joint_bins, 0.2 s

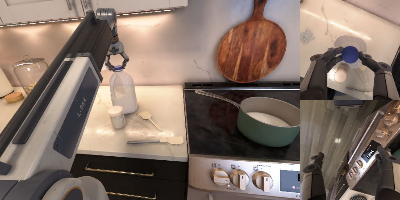R joints -14 102 227 0 -102 -76, 663 -14 161, 0 0 -100, 0 100 0, 126, tips 0 -75 146, 12 74 147, -12 74 147. L joints 66 110 181 -6 -89 104, 293 777 251, 6 37 -93, 99 -15 0, 33, tips 0 27 145, 12 -23 146, -12 -23 146. Torso joints 678. Camera 213 7 483, 25 82 -51, 94 -34 -8

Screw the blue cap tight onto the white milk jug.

128 128 128 128 128 128 255 128 128 128 128 128 128 128 128 128 132 128 127 139 129 98 36 128 128 128 128 128 128 128 128 128 128
